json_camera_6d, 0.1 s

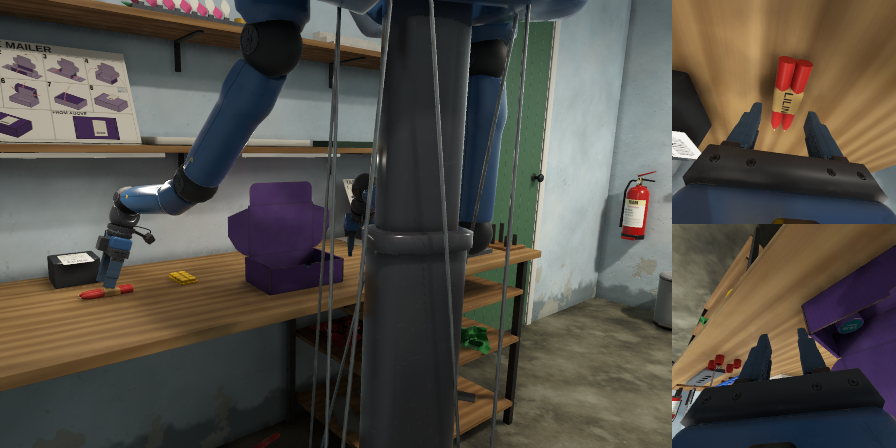R 66 78 1377, -6 78 62, -100 -1 -9, 38. L -617 151 1257, -26 96 -3, 64 15 -76, 60. Base. Camera 424, 2 -98 -17
{"right": {"position": [0.066, 0.078, 1.377], "rotation": [0.064, 0.619, -0.782, -0.996, -0.008, -0.089], "gripper": 0.038}, "left": {"position": [-0.617, 0.151, 1.257], "rotation": [0.726, 0.219, 0.652, 0.636, 0.147, -0.758], "gripper": 0.060}, "base": [0.000, 0.000, 0.000]}

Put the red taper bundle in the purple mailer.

{"right": {"position": [0.066, 0.078, 1.377], "rotation": [0.064, 0.619, -0.782, -0.996, -0.008, -0.088], "gripper": 0.038}, "left": {"position": [-0.618, 0.169, 1.259], "rotation": [0.726, 0.218, 0.652, 0.636, 0.147, -0.758], "gripper": 0.060}, "base": [0.000, 0.000, 0.000]}
